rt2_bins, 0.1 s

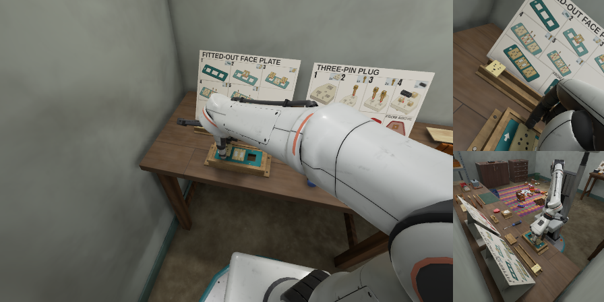R 498 270 67, 0 0 -100, 100 -4 0, 32, tips 22 29 177, 22 101 178, 9 64 89, -14 60 80, -31 60 72. Base. Camera 17 173 606, 65 13 -75, 20 -98 0

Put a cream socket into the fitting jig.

0 128 128 127 128 128 129 223 128 128 128 128 128 128 128 128 128 128 128 128 128 128 128 128 128 128
